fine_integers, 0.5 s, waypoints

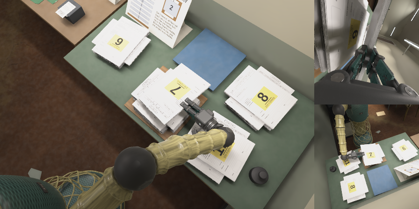R 893 -208 165, 11 97 -21, 1 21 98, 11. Base. Camera 568 -405 1160, 22 28 -93, 67 -74 -7
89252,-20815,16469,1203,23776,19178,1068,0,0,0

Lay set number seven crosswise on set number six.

87343,-17636,13133,-290,23627,20533,0,-3,1,-1
